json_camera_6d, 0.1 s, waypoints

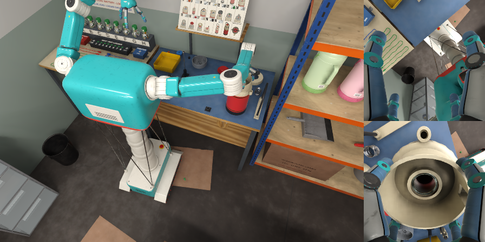R 358 -249 1338, 7 57 82, -100 0 9, 113, tips 0 -63 124, 63 0 123, 0 64 123, -63 0 123. L -269 -561 1228, 7 57 82, 95 22 -23, 126, tips 0 73 123, 73 0 123, 0 -73 123, -73 0 123. Base. Camera 2019, -6 -56 -82
{"right": {"position": [0.358, -0.249, 1.338], "rotation": [-0.051, 0.823, -0.566, -0.996, 0.000, 0.090], "gripper": 0.113, "thumb": [0.000, -0.063, 0.124], "index": [0.063, 0.000, 0.123], "middle": [0.000, 0.064, 0.123], "ring": [-0.063, 0.000, 0.123]}, "left": {"position": [-0.269, -0.561, 1.228], "rotation": [0.308, -0.794, 0.524, 0.949, 0.218, -0.228], "gripper": 0.126, "thumb": [0.000, 0.073, 0.123], "index": [0.073, 0.000, 0.123], "middle": [0.000, -0.073, 0.123], "ring": [-0.073, 0.000, 0.123]}, "base": [0.000, 0.000, 0.000]}

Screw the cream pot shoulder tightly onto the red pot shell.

{"right": {"position": [0.359, -0.241, 1.352], "rotation": [-0.393, 0.772, -0.499, -0.916, -0.283, 0.285], "gripper": 0.099, "thumb": [0.000, -0.027, 0.123], "index": [0.009, 0.000, 0.115], "middle": [0.000, 0.009, 0.115], "ring": [-0.008, 0.000, 0.115]}, "left": {"position": [-0.267, -0.563, 1.229], "rotation": [0.303, -0.799, 0.520, 0.951, 0.217, -0.222], "gripper": 0.126, "thumb": [0.000, 0.073, 0.123], "index": [0.073, 0.000, 0.123], "middle": [0.000, -0.073, 0.123], "ring": [-0.073, 0.000, 0.123]}, "base": [0.000, 0.000, 0.000]}
